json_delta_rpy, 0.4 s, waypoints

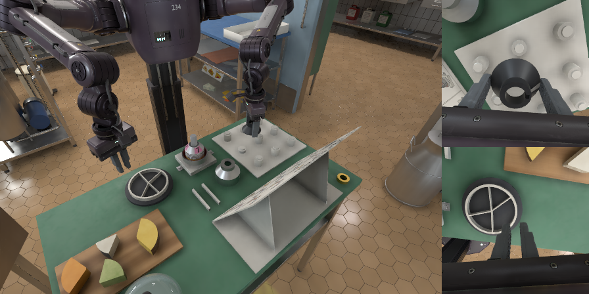R 550 -322 1008, 1 0 -100, 39 -92 1, 13. L 531 141 967, 1 1 -100, -95 31 0, 71. Base. Camera 1103 -301 1505, -66 36 -67, 48 88 0

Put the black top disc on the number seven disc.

{"right": {"position": {"x": -0.6, "y": -1.1, "z": -0.8}}, "left": {"position": {"x": -37.6, "y": -132.8, "z": 29.3}, "rotation": {"roll": -0.1, "pitch": 0.2, "yaw": 17.1}, "grip": 0.52}, "base": {"forward": -0.1, "left": 0.0, "turn_left": 0.0}}
